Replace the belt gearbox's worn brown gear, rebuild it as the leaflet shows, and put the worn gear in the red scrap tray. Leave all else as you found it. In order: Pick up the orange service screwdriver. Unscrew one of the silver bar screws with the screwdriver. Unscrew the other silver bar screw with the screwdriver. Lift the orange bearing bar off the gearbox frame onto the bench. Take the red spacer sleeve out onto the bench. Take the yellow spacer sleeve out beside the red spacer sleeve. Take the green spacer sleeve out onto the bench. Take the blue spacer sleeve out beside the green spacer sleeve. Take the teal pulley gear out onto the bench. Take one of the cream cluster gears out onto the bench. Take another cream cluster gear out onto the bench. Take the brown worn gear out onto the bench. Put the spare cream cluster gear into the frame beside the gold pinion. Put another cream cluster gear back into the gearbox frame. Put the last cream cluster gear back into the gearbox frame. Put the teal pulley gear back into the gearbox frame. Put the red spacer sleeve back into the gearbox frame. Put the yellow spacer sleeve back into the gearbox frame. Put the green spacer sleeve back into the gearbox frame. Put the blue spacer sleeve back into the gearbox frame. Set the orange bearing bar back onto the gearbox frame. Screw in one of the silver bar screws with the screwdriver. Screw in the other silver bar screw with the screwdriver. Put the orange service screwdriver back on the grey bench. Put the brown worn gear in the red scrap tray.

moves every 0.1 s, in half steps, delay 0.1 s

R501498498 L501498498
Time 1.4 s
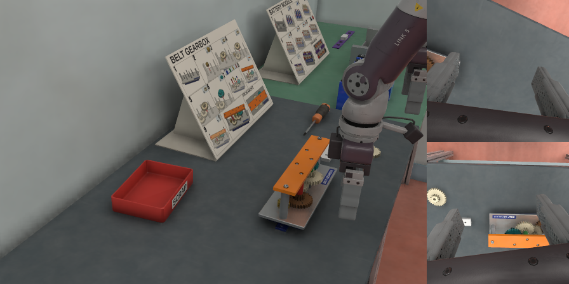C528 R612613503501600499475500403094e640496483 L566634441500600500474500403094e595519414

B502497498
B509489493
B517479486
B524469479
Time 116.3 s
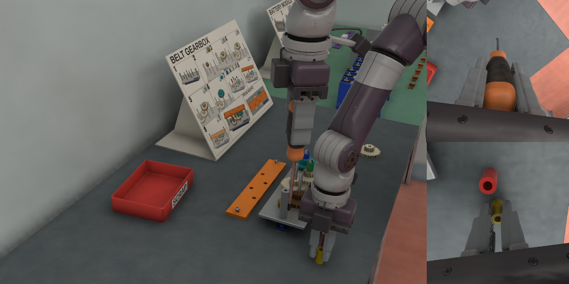C528 R559671447500600500589500455014e595559473 L537594427500600500509500400030e592496432

hold
hold
hold
R502482501
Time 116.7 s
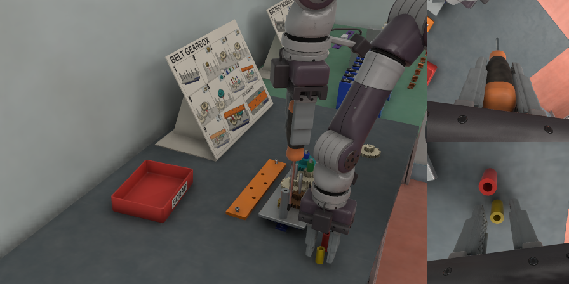C528 R559671447500600500589500455031e595559473 L537594427500600500509500400030e592496432

R502452501
R502424501
R503406502
R504406519
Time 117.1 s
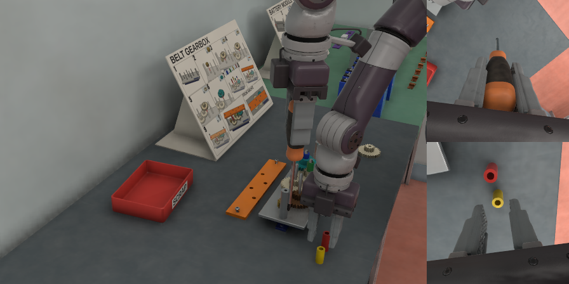C528 R559659447499600500589500455031e597551474 L537594427500600500509500400030e592496432

R505420549
R507444575
R508474595
R507490604
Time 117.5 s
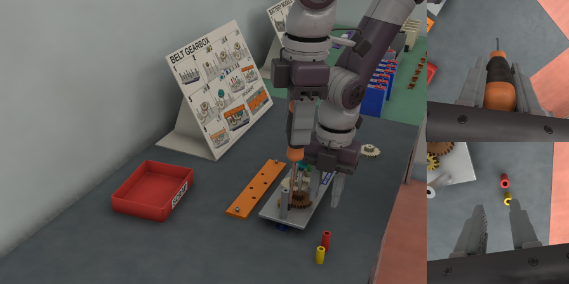C528 R560644459499600499589500455031e599535482 L537594427500600501509500400030e592496432

R509498605
R509500605
R509498605
R509498605
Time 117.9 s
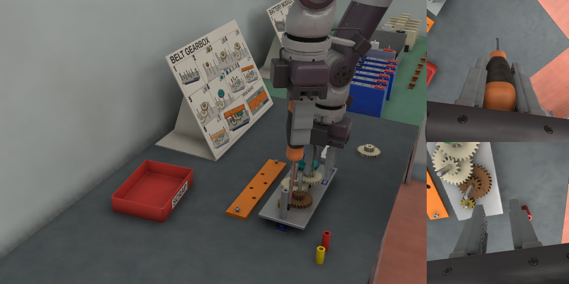C528 R561644482500600499589500455031e598529494 L537594427500600500509500400030e592496432

R510500606
R508510588
R506530555
R505544525
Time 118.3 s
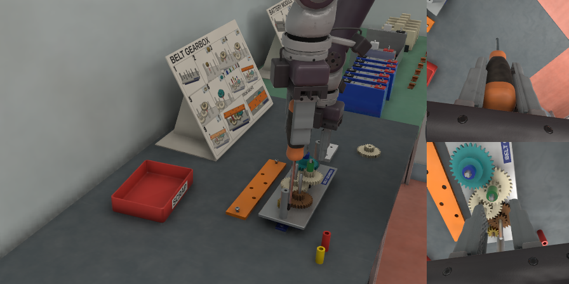C528 R563646502500600499589500455031e597526507 L537594427500600500509500400030e592496432

R502546508
R502534501
R504516501502500501500
hold
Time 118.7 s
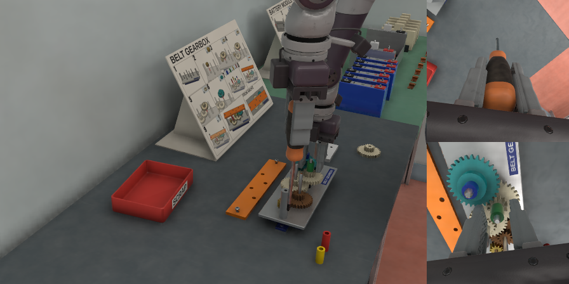C528 R563654503500600500589500455031e593534508 L536594427500600500509500400030e592496432

R503498502
hold
R502498501500500500469
hold
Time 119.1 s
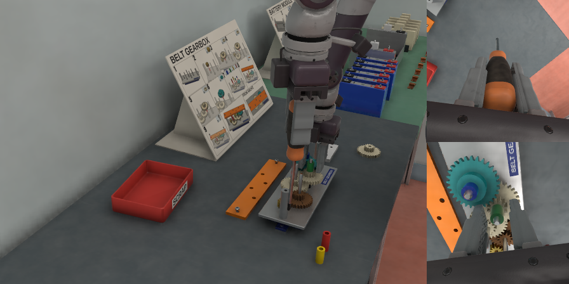C528 R563655503500600500589500455029e592534508 L537594427500600500509500400030e592496432

hold
hold
R504480501
R504450501
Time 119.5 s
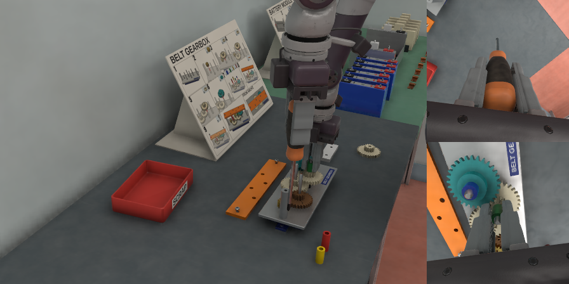C528 R563654503500600500589500455014e592534508 L537594427500600500509500400030e592496432

R500438517
R495450550
R491468581
R487486598
